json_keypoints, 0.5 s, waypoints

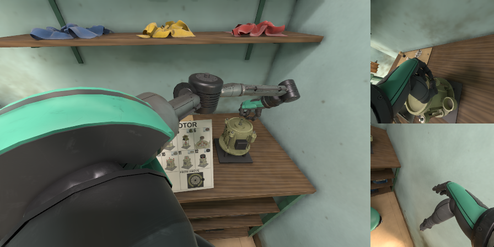R 259 -376 481, 0 0 -100, 99 14 0, 96, tips 15 -12 123, 21 106 124, 4 106 125, -13 107 122, -28 104 102. L 590 350 185, -1 3 -100, 17 -98 -3, 1, tips 18 -35 107, 18 -56 108, 7 -44 65, -10 -42 57, -22 -41 52. Base. Head 57 39. Camera 50 72 587, 42 65 -63, 84 -55 -1
{"right": {"points": [258.8, -376.4, 600.9, 201.7, -384.0, 480.7, 316.6, -368.3, 481.2], "thumb": [14.9, -12.1, 123.1], "index": [21.1, 105.7, 124.2], "middle": [3.9, 106.3, 125.3], "ring": [-12.5, 106.7, 121.6], "little": [-28.2, 104.4, 102.2]}, "left": {"points": [590.8, 346.1, 304.6, 591.6, 339.6, 184.4, 588.1, 360.0, 185.0], "thumb": [17.9, -34.6, 106.6], "index": [18.5, -56.4, 108.0], "middle": [6.8, -44.3, 64.7], "ring": [-9.9, -42.0, 57.5], "little": [-21.7, -41.2, 52.4]}, "base": [0.0, 0.0, 0.000], "head": [0.993, 0.681]}

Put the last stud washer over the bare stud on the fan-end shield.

{"right": {"points": [259.1, -375.6, 601.2, 202.1, -383.2, 480.9, 317.0, -367.4, 481.4]}, "left": {"points": [591.5, 344.8, 296.8, 592.2, 338.7, 176.5, 588.8, 358.4, 177.2], "thumb": [17.5, -38.8, 104.8], "index": [19.4, -51.6, 105.1], "middle": [6.8, -44.4, 64.8], "ring": [-9.9, -42.2, 57.3], "little": [-21.4, -41.2, 52.4]}, "head": [0.992, 0.681]}
